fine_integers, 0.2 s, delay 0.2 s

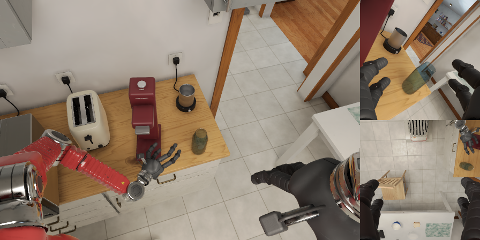R 471 14 1619, 0 0 -100, 0 100 0, 126, tips 18 -74 147, 18 74 147, -18 74 147, -18 -74 147. L 403 462 1009, 74 66 -15, 60 -53 60, 102, tips 18 59 146, 18 -60 147, -18 -60 147, -18 59 147. Camera 290 5 1986, 18 50 -84, 95 -30 3
47133,1427,161922,31,31416,0,12610,1842,-7383,14667,1842,7365,14673,-1842,7365,14673,-1842,-7366,14673,40292,46179,100941,-18104,-14961,-20078,10246,1841,5881,14648,1842,-5965,14657,-1842,-5951,14661,-1842,5855,14655

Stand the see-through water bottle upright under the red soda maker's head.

47126,1412,161922,29,31416,-1,12610,1842,-7381,14669,1842,7362,14675,-1842,7362,14675,-1842,-7362,14675,44285,46286,96858,-20509,-11308,-18475,10255,1841,5903,14643,1842,-5998,14641,-1842,-5983,14645,-1842,5877,14638
